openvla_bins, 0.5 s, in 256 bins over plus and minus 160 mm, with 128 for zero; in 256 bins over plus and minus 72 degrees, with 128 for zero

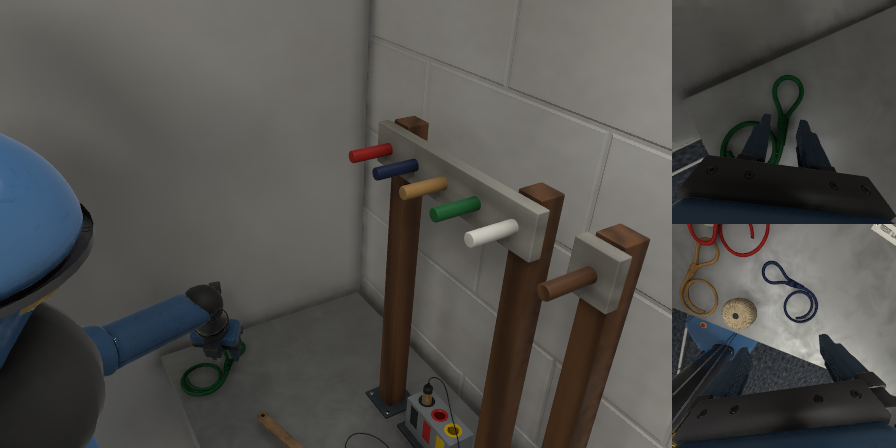R 135 508 619, 3 85 52, 90 21 -39, 94. L -240 280 1327, 5 58 82, 99 6 -10, 37. Base. Camera 1728, 1 -87 -50

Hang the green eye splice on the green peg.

128 128 128 128 128 128 255 130 140 147 128 128 128 100 128 128 128
